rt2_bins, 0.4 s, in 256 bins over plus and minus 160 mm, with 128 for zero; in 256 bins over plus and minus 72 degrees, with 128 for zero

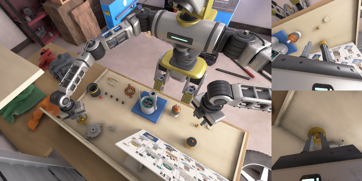R 600 -317 896, 0 0 -100, -83 56 0, 24. L 330 220 1004, 0 0 -100, 52 85 0, 35. Base. Camera 628 167 1586, -40 -38 -83, -55 83 -11

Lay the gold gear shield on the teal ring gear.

0 102 183 171 128 128 129 228 128 128 128 128 128 128 174 128 128 128
